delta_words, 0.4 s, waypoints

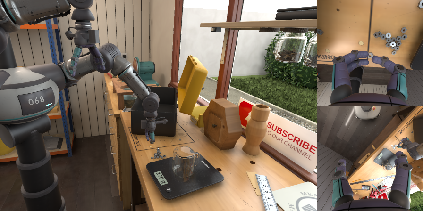R -183 104 510, 0 100 0, 46 0 89, 83, tips 0 -50 96, 8 49 97, -8 49 97. L -21 425 673, 0 100 0, 31 0 -95, 4, tips 0 8 84, 8 -8 85, -8 -7 84. Camera 462, 1 37 93, 100 -3 0

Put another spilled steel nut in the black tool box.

R right 0 L right 6 up 97 away 86 tipaway 0 close 3t500498500i500502500m500500500
